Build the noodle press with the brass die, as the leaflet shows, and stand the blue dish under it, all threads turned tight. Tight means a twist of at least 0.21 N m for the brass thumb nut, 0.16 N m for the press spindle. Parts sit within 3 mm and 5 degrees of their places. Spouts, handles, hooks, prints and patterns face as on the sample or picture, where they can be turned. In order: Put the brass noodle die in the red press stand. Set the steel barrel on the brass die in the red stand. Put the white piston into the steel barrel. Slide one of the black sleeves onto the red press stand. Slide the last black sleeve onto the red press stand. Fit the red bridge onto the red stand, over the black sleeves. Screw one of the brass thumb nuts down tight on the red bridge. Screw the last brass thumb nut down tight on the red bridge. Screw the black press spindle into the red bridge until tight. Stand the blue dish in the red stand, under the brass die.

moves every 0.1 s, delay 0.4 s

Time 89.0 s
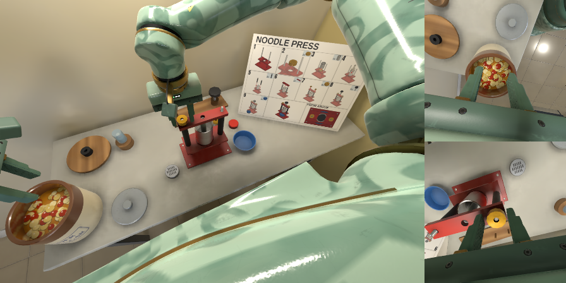C560 R480593321500600500405500470038e548519337 L411586272500600500538500408041e371551214 E474560

R501500500500533500500
R501500500500546500500
R501500500500550500500e502511502
R501500500501551500500
R501500500501551500500
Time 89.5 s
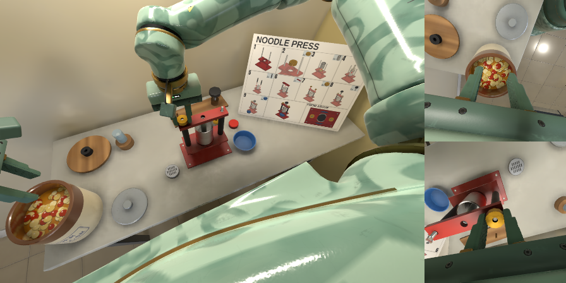C560 R480593321500600500403500477027e548519337 L411586272500600500538500408041e371551214 E474560

R501499500500552499500
R501499500500551499500
R501499500501551499500
R501499500501551499500
R501499500500551499500
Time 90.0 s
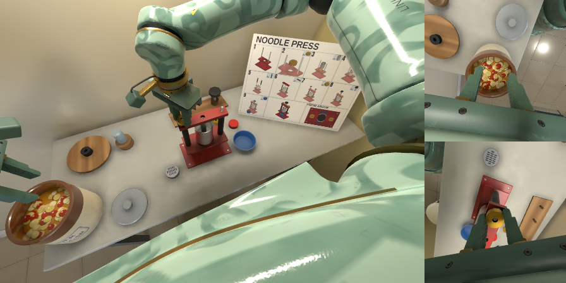C560 R480594321500600500424500565027e549524338 L411586272500600500538500408041e371551214 E474560

R501499500500551499500
R501499500501551499500
R501499500500550499500e499514500
R501499500500551499500
R501499500501552499500
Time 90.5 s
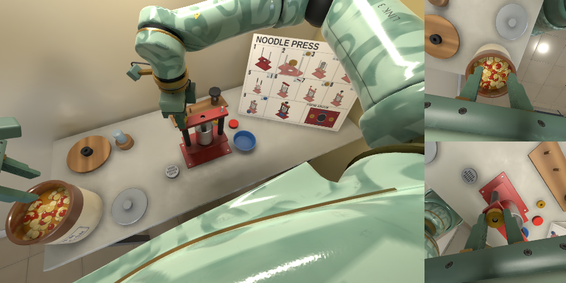C560 R480594321499600500502500600027e550529338 L411586272500600500538500408041e371551214 E474560

R501499500500552499500
R501499500500551499500
R501499500501551499500
R501499500500552499500
R501499500500552499500
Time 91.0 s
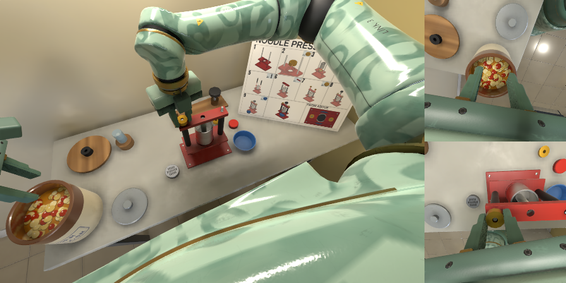C560 R480594321500600500589500546027e551537339 L411586272500600500538500408041e371551214 E474560

R501499500500551499500
R501499500500550499500
R501499500500551499500
R501499500500550499500
R501499500500551499500
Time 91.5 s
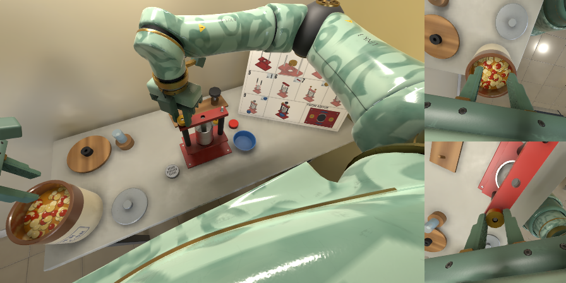C560 R480594321499600500587501450027e551544338 L411586272500600500538500408041e371551214 E474560

R501499500500540499500
R501499500500519500500
hold
hold
R501499500500499500511
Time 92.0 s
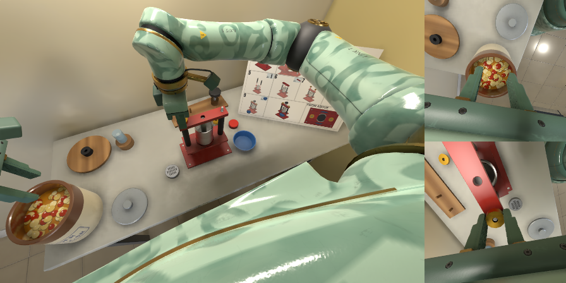C560 R480594321500600500508500400027e550552337 L411586272500600500538500408041e371551214 E474560

hold
hold
hold
R500500499500496500500
R501500499500478500500
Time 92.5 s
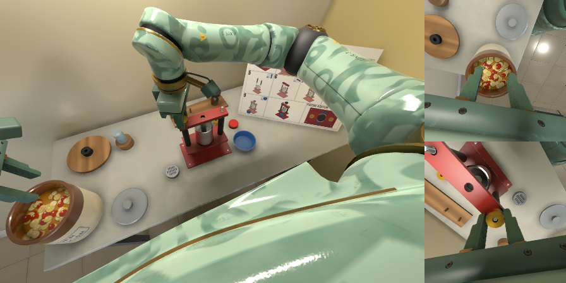C560 R480594321500600500491500400038e549553336 L411586272500600500538500408041e371551214 E474560

R501500499500459500500
R500499500500450500500e501488503
R500499500500449500500
R500499500500449500500
R500499499500448500500
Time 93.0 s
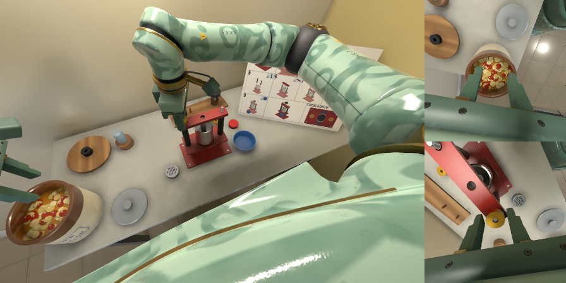C560 R480594321500600500506500400038e550552337 L411586272500600500538500408041e371551214 E474560

R501500499500449500500
R501500500499449500500
R500499500499449500500
R500499500500449500500
R500499499500449501500
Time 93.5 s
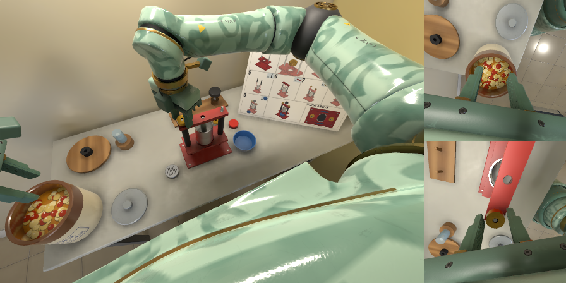C560 R480594321500600501586500448038e550544338 L411586272500600500538500408041e371551214 E474560

R500499499500449501500
R501500500500449500500
R500500500500449500500
R500499500500449500500
R501499499499449500500
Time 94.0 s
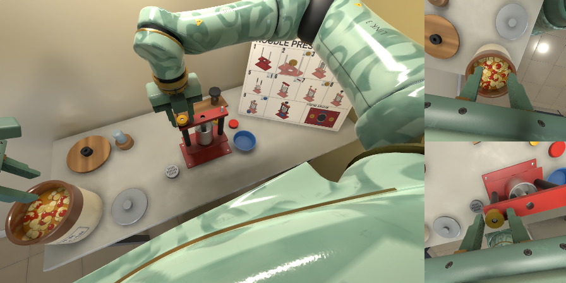C560 R480594321500600500591500542038e550536338 L411586272500600500538500408041e371551214 E474560

R501499499499449500500
R500500500500450501500
R500500500500450501500
R500499500500449500500
R500499500500449500500
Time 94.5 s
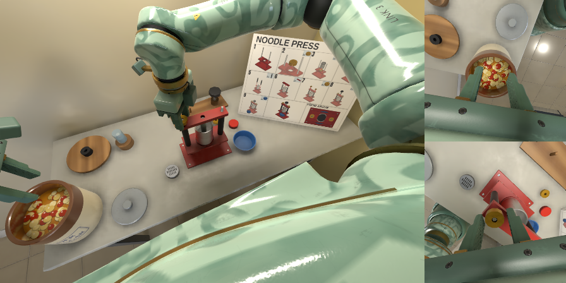C560 R480594321500600500524500597038e550529338 L411586272500600500538500408041e371551214 E474560

R500499500499449500500
R501500499499449500500
R501500499500449500500
R501500500500449500500
R500499500500449500500
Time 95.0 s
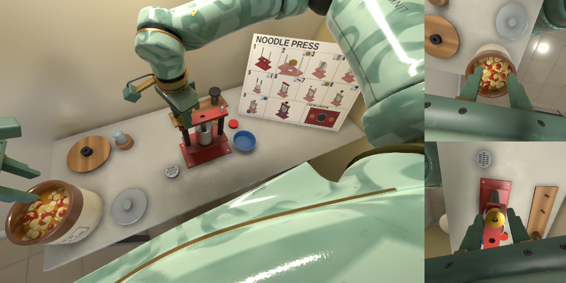C560 R480594321500600500426500568038e549523338 L411586272500600500538500408041e371551214 E474560

R500499499500449500500
R500499500500452500500
R501500500499471500500
hold
R500499500500499500500
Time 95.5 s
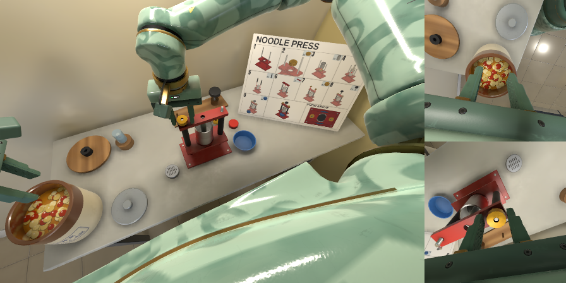C560 R481594321500600500403500476038e548519337 L411586272500600500538500408041e371551214 E474560

hold
R500499500500500500462
hold
R501500500
hold
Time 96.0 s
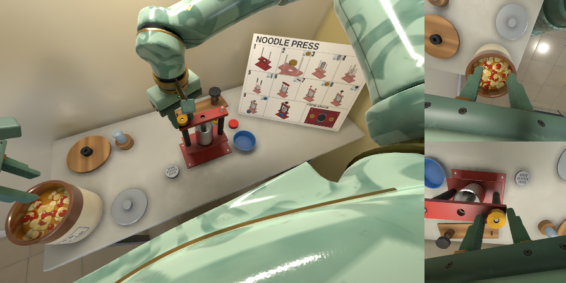C560 R480594321500600499424500436038e547517336 L411586272500600500538500408041e371551214 E474560

R501500500501504500500
R501500500501522500500
R501500500500542500500
R501500500500551500500
R501500500501551499500e504511503
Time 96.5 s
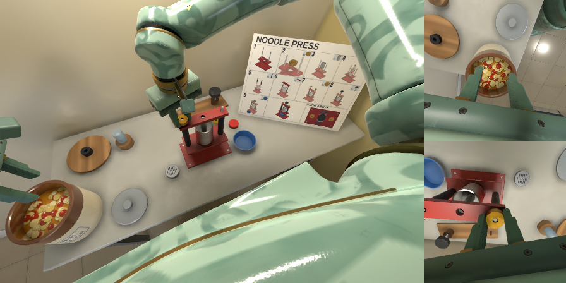C560 R480594321500600499424500435027e547517336 L411586272500600500538500408041e371551214 E474560

R501500500501551499500
R501500500500552499500
R502500500500551499500
R502500500500551499500
R502500500500551499500
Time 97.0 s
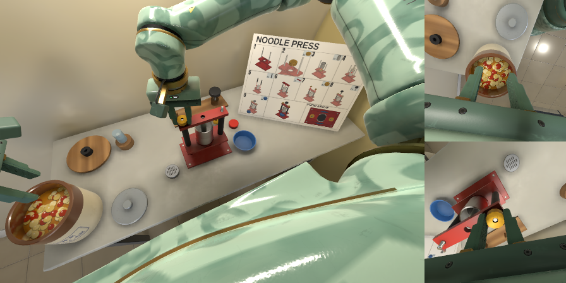C560 R480594321500600500400500501027e548521337 L411586272500600500538500408041e371551214 E474560

R502500500500551499500
R502500500500551499500
R502500500500551499500
R502500500500551499500
R502500500500551499500
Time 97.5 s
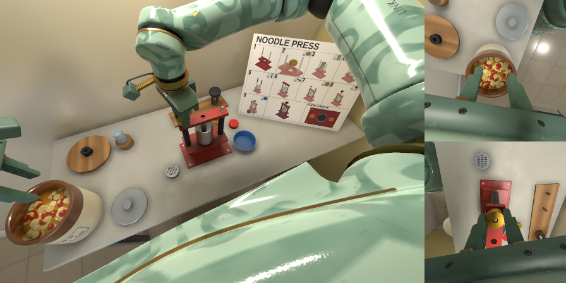C560 R480594321499600500446500584027e550526338 L411586272500600500538500408041e371551214 E474560

R502500500500551499500
R501500500500551499500
R501500500499551499500
R501500500499551499500
R501500500500551499500
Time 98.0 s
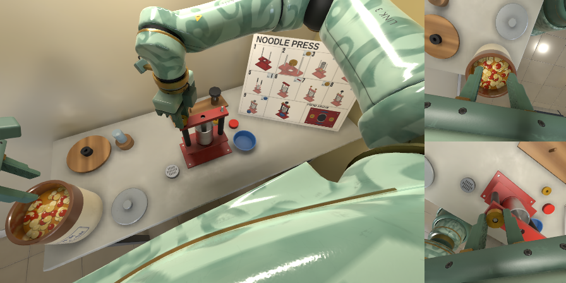C560 R480594321499600500531500595027e550531338 L411586272500600500538500408041e371551214 E474560

R501500500500551499500
R501500500500552499500
R501500500500551499500
R501500500500551499500
R501500499500551499500
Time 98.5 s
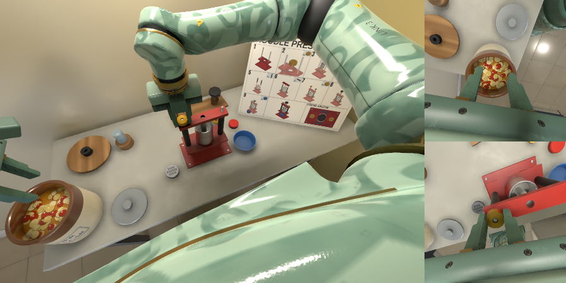C560 R480594321500600500598500518027e550538338 L411586272500600500538500408041e371551214 E474560

R501500500500551499500
R501500500500551500500e499517497
R501500500500551500500
R500500500500548500500
R500500500500529500500
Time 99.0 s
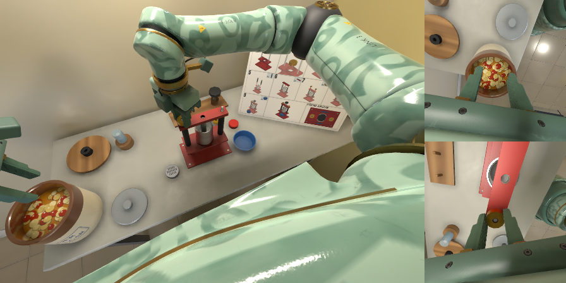C560 R480594321500600500569500428027e550545338 L411586272500600500538500408041e371551214 E474560

R500499500500509500500
hold
hold
R501499500500500500511
hold
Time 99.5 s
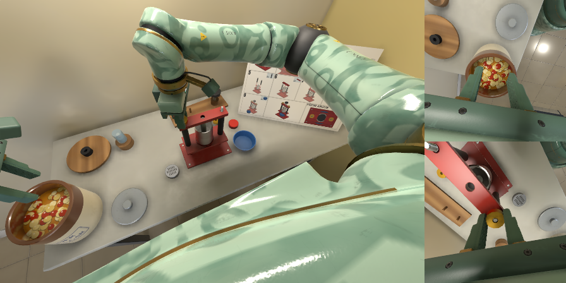C560 R480594321500600500493500400027e549553336 L411586272500600500538500408041e371551214 E474560

hold
R500500499
R500500499500488500500
R500500499500467500500
R500500500500453500500
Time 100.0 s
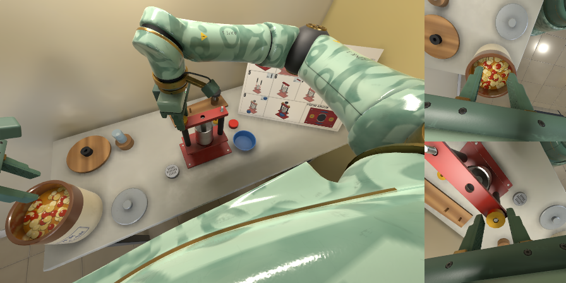C560 R480594321500600500491500400038e550553336 L411586272500600500538500408041e371551214 E474560

R501499500500449500500
R501499500500449500500
R500499500500449500500
R500499499499450500500
R500500499499449500500
